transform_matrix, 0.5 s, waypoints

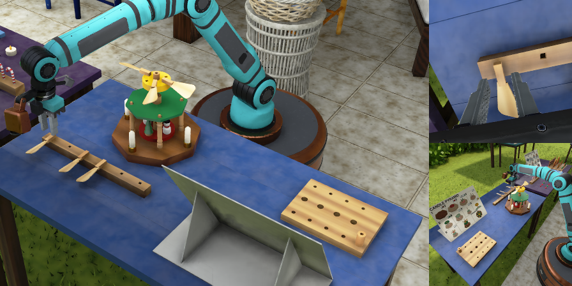R 922 -235 72, 0 0 -100, 2 100 0, 30. Camera 1942 958 1230, -67 -40 -62, -54 84 5
matrix: -1.000 0.015 0.003 0.922 0.015 1.000 0.003 -0.235 -0.003 0.003 -1.000 0.072; gripper: 0.030

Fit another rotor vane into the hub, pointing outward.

matrix: -1.000 0.024 0.002 0.923 0.024 1.000 0.003 -0.234 -0.002 0.003 -1.000 0.046
